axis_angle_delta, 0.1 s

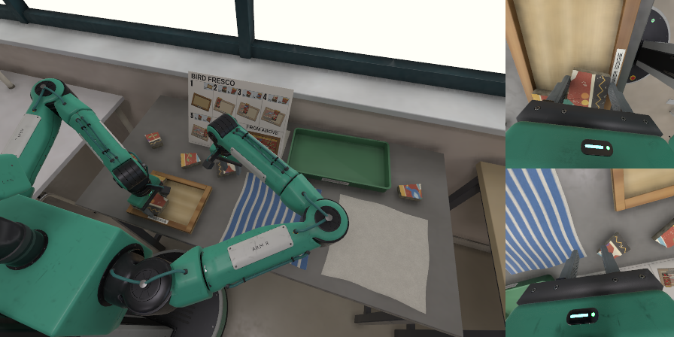R 495 -252 110, 0 -1 -100, 9 100 -1, 42. L 316 -15 39, 0 0 -100, -99 11 0, 73. Base. Camera 73 -499 838, 51 20 -84, 30 -95 -4

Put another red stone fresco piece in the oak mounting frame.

right position: 0.0 0.0 0.0
left position: 0.0 0.0 -0.1; rotation: 0.58 -0.82 0.00 0.5; gripper: 8.8
base: 0.0 0.0 0.0
